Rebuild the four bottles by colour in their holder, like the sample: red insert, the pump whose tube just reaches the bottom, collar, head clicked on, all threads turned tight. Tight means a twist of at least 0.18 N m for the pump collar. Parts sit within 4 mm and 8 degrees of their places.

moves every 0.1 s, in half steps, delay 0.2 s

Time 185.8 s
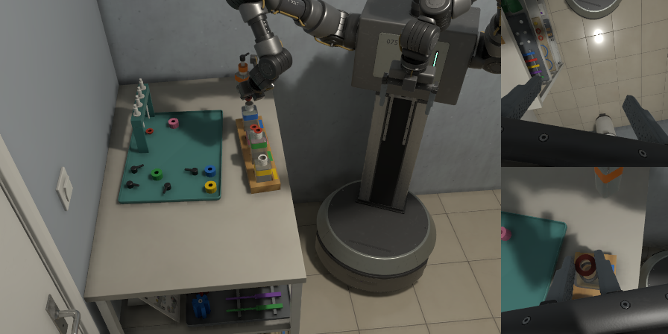C544 R485783631472579555589500545027e487679623 L595725538500600500594500467110e657646576

R502500496
R505502490
R505504488
R503506494498502500500
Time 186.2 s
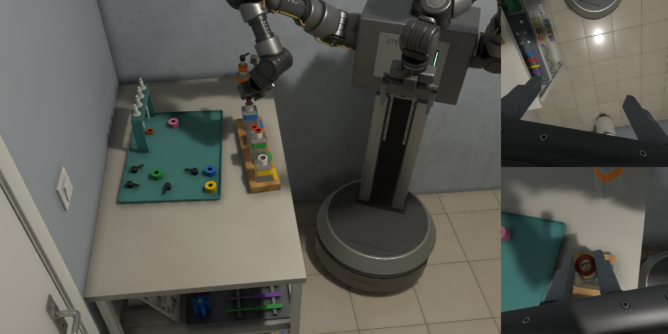C544 R485783631472579555589500545027e488679622 L596725539500600500594500467110e657646576

R502508498
R502506500
R500506500
R500506500
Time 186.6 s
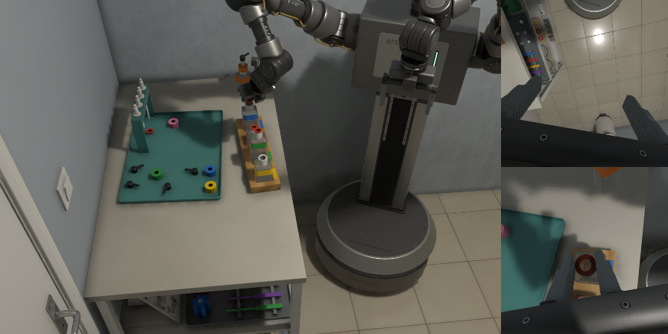C544 R486785630473579555590500544027e487680621 L596725539500600500594500467110e657646576

R500508500
R500508500
R500508500
R502510500
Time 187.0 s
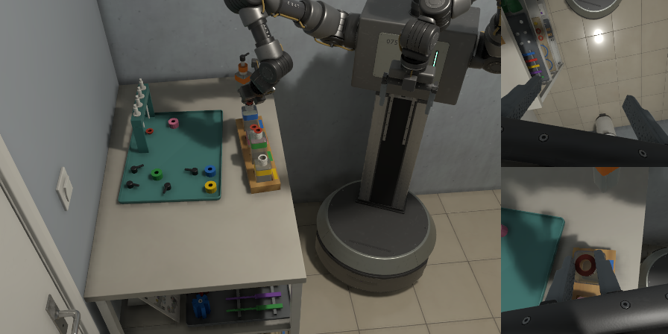C544 R486786630473579555590500544027e487681620 L596725538500600500594500467110e657646576

R502506500
R502502500
R500500500
hold
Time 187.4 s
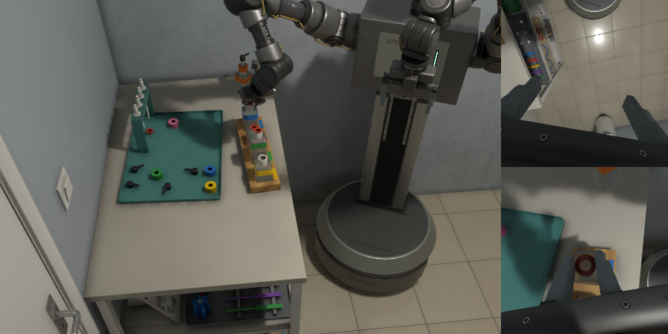C544 R486787630472579555590501544027e487682620 L596725539500600500594500467110e657646576

hold
hold
R502500502500500500512
hold
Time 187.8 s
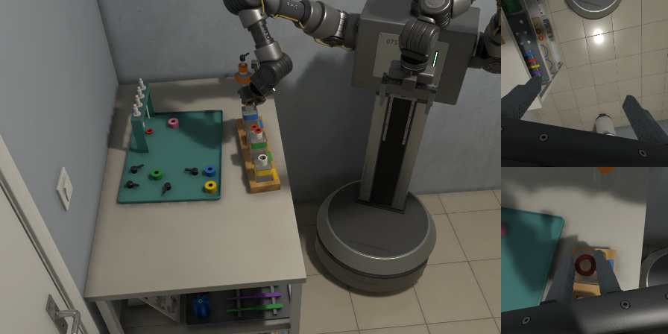C544 R486787630473579555590500544027e487681620 L596725539500600500594500467110e657646576

R500500500
hold
R500498500498500498500
R502496498488500495500
